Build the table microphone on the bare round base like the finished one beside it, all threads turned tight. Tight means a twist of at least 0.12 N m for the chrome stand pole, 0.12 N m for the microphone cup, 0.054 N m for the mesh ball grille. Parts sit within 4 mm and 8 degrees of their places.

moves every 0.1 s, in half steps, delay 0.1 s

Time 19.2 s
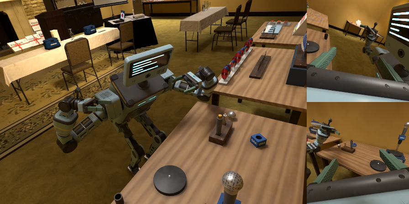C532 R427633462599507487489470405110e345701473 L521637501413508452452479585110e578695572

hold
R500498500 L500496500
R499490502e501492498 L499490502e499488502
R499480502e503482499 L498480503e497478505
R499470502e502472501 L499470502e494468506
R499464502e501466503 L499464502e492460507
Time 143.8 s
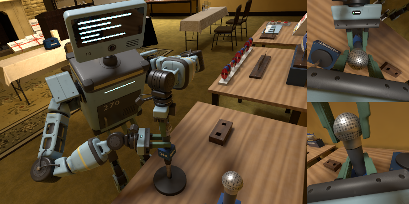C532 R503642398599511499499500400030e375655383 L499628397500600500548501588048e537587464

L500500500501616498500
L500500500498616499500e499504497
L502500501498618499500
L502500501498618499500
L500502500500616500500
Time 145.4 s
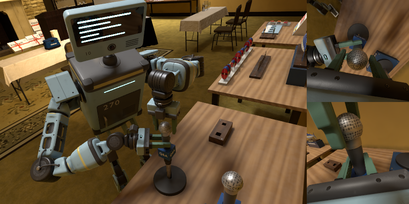C532 R503642398599510499499500400030e374655384 L499628397500600500593500463062e537591462

L498500499503390499500e496464507
L500498500502384501500
L500500500500384500500e498478508
L500502500500382500500
L500498500500382500500
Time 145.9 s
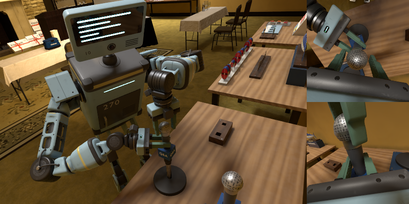C532 R503642398599511499499500400030e374655384 L499628397500600500571500570062e536584464

L500498500500382500500
L500500500502384501500
L500502500502384501500e494478506
L500500500500382500500
L500498500500382500500
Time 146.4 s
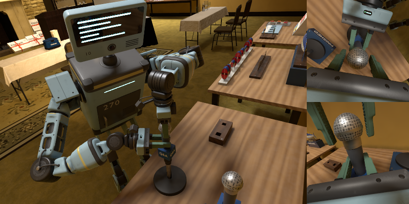C532 R503642398599511499499500400030e374654384 L499628397500600500479500598062e535579465

L498500499500388500500
L500500500500394500500
L500500500502394501500
L500500500502390501500
L498500499500386500500
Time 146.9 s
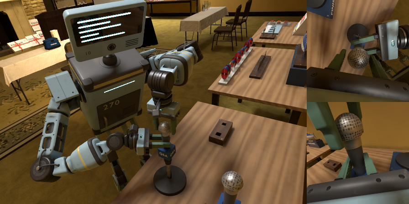C532 R503642398599511499499500400030e374655384 L499628397500600500405500530062e533575466

L500500500500382500500
L500500500502382501500
L500500500502382501500
L500500500500382500500
L500500500500384500500e483472506
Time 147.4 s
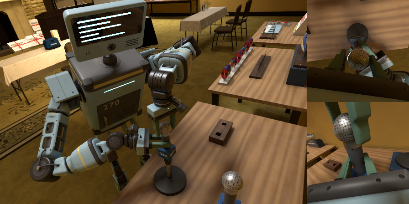C532 R503642398599511499499500400030e374655384 L499628397500600500431500428062e531569468

L500500500502384501500
L500500500502382501500
L500500500502382501500
L500500500503384499500
L498500499503406499484
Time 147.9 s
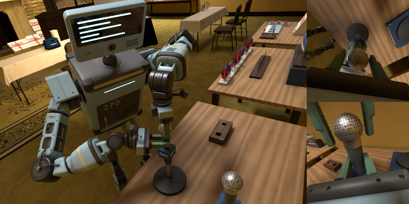C532 R503642398599511499499500400030e374655384 L499628397500600500545500411062e525562469

L498498499500452500500
hold
L502500501
L500500500500522500500e502500501
L500500500500570500500
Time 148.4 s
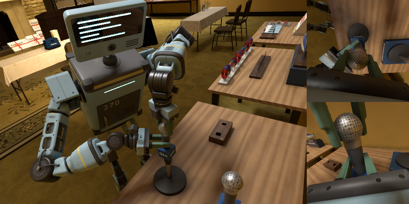C532 R503642398599511499499500400030e374655384 L499628397500600500561500421047e524561469

L500500500498604499500
L502500501498616499500
L502500501500618500500
L500500500500618500500
L500500500497616501500e515520497
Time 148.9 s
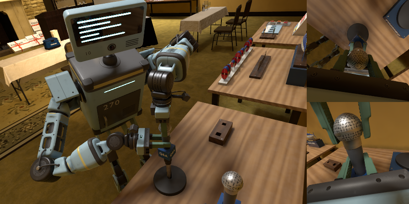C532 R503642398599511499499500400030e374655384 L499628397500600500467500406047e530568468

L500500500497616501500
L500500500500618500500
L500500500500618500500
L502500501498616499500
L502500501497616501500e512518500
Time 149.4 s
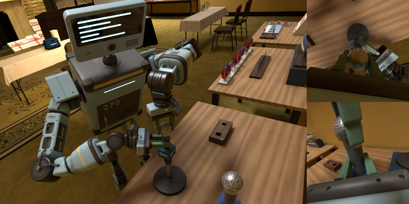C532 R503642398599511499499500400030e374655384 L499628397500600500401500488047e533575466

L502500501500618500500
L500500500500618500500
L500500500500616500500
L502500501500616500500e506518497
L502500501500618500500
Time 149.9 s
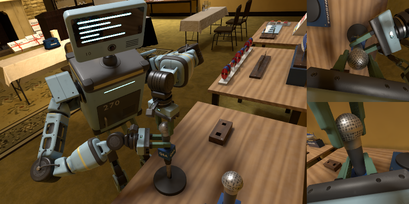C532 R503642398599511499499500400030e375655383 L499628397500600500446500584047e535580465

L502500501500618500500
L500500500500618500500e502510497
L500500500500616500500
L499500502500616500500
L502500501500618500500
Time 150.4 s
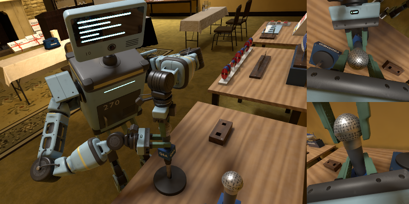C532 R503642398599511499499500400030e374655384 L499628397500600500551500586047e536585464

L502500501500618500500
L502500501498618499500
L500500500498618499500e503510499
L500500500500616500500
L500500500500594500500
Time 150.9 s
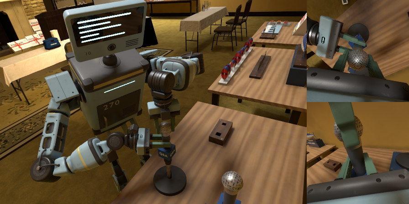C532 R503642398599511499499500400030e375655384 L499628397500600500600500491047e537589463

L500500500500548500500
hold
hold
L500500500500500500514
hold
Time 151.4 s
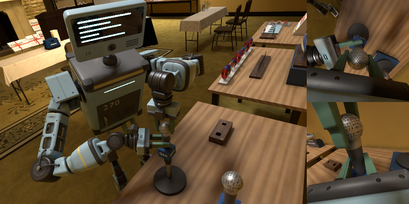C532 R503642398599511499499500400030e374655384 L499628397500600500592500460047e537589463

hold
L500500500
L500500500500494500500
L500500500500460500500
L500500500500420500500
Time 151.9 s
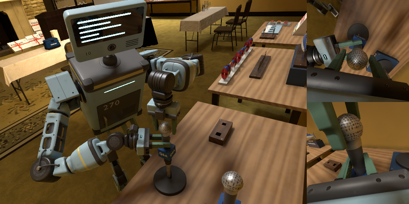C532 R503642398599510499499500400030e374655384 L499628397500600500596500472061e537589463

L500500500502398501500e500484504
L500500500502394501500
L500498500500394500500
L500500500502394501500
L498500499502394501500
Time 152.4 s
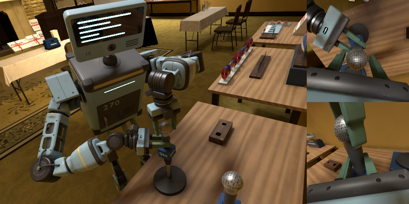C532 R503642398599510499499500400030e374655384 L499628397500600500582500557061e537586464

L498500499500396500500e497482505
L500500500500396500500
L500500500502394501500
L500500500502394501500
L500500500500400500484
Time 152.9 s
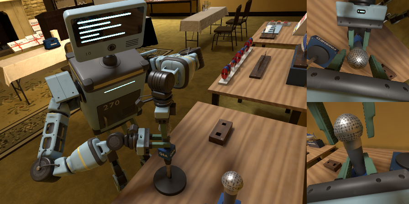C532 R503642398599510499499500400030e374655384 L499628397500600500496500600061e536582465

L500500500500434500500
hold
L500500500500496500500
L500500500500504500500
L500500500500540500500e500500500
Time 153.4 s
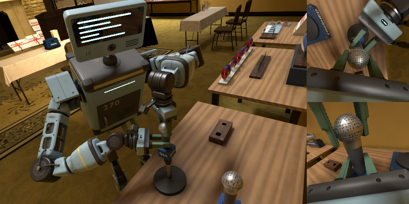C532 R503642398599510499499500400030e374655384 L499628397500600500458500591048e536581465

L500500500500582500500
L500500500500602500500
L500500500500606500500
L499500502500606500500
L499500502498606499500e503508499
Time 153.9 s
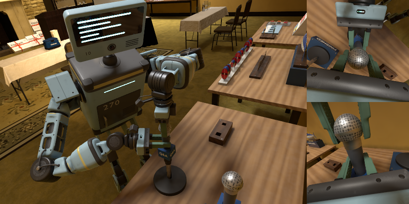C532 R503642398599510499499500400030e374655384 L499628397500600500537500593048e536585464

L501500503500606500500
L502500501500606500500
L502500501501606498500
L502500501499606497500
L502500501498606499500
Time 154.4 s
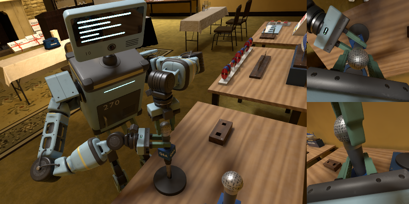C532 R503642398599511499499499400030e375655384 L499628397500600500598500518048e537588463

L502500501500602500500
L500500500500568500500
L500500500
L500500500500506500500
hold
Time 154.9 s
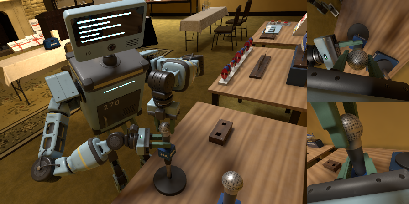C532 R503642398599511498498500400030e375655384 L499628397500600500592500461048e537590463

R500500500500498500540 L500500500500502500532
hold
hold
R499500502
hold
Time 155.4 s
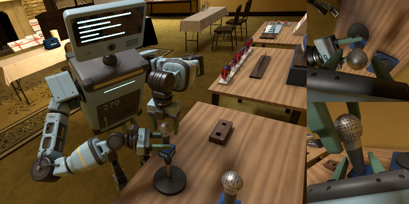C532 R503642398599511499499500400067e374655384 L499628397500600500592500460079e537590463

hold
R497500501 L500498500
R479500500 L500476500500494500500e495478501
R456500500e456512512 L502448501500486500500
R436498500e439518523 L507430508496480500500
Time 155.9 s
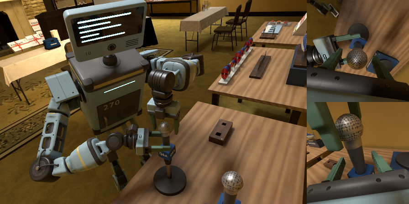C532 R500642398599511499499500400070e370656385 L499625397500600500593500463079e536586463

R426500501e428514526 L517428519490472501500
R426500501e422504524 L544448539482454504500
R429502503e422488520 L569474557471436507500
R441500503 L578492565466428508500
R455500502 L575498566466432511500
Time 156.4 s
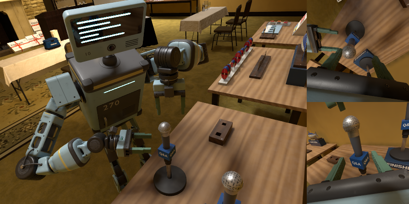C532 R480642398599511499499500400070e349654391 L510612407500598481600501505079e551582483

R475500500 L560502552474452508500
L541504537486474504500
L521504519495490501500
hold
R500500500
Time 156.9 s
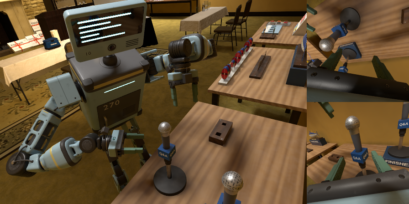C532 R475642398599511499499500400070e345653391 L522612418504594465593509535079e560585498

hold
hold
hold
hold
hold
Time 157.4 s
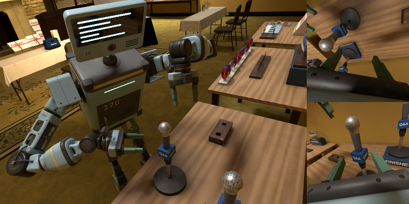C532 R475642398599511499499500400070e345653391 L522612418504594466593509534079e560585498

hold
hold
hold
hold
hold
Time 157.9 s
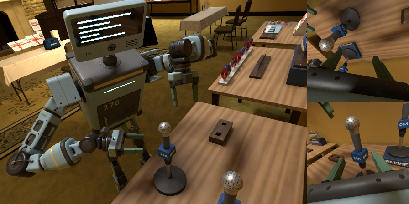C532 R475642398599511499499500400070e345653391 L522612418504594466593509534079e560585498

done
